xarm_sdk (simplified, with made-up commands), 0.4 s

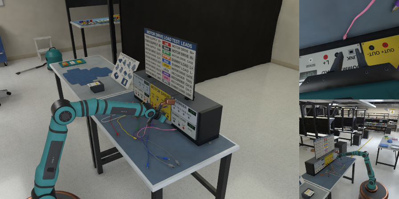R 960 -174 90, 76 -10 -65, 13 99 0, 37. Camera -125 -1305 1070, 56 69 -46, 77 -64 -2
arm.set_servo_cartesian([959.5, -174.3, 89.5, -180.0, 49.7, 172.4])
arm.set_gripper_position(289)

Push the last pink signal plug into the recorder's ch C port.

arm.set_servo_cartesian([959.3, -175.0, 80.0, -179.9, 49.6, 172.4])
